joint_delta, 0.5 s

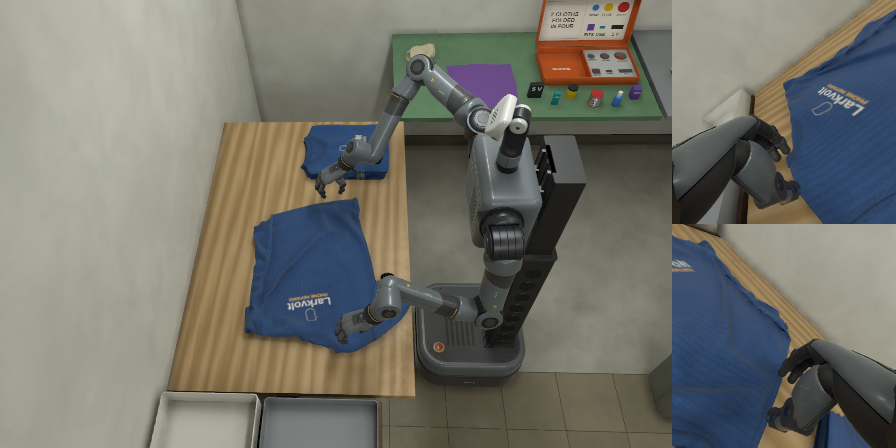R joints 87 74 -121 112 30 -28 89, 591 -222 97, 0 1 -100, 98 18 0, 46, tips 17 16 123, 26 78 125, 6 79 124, -15 79 121. L joints -4 13 5 123 8 -82 10, 497 346 98, 1 0 -100, -99 -15 -1, 39, tips 17 -19 124, 26 -75 124, 6 -75 125, -15 -75 121. Torso joints 685. Base. Camera 443 1104 1758, 6 -58 -81, -100 -4 -5

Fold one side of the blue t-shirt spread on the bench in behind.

R463449516430488531497500t500500500i500500500m500500500r500500500 L478486491480474540512501t500500500i500500500m500501500r500500500 B500500500
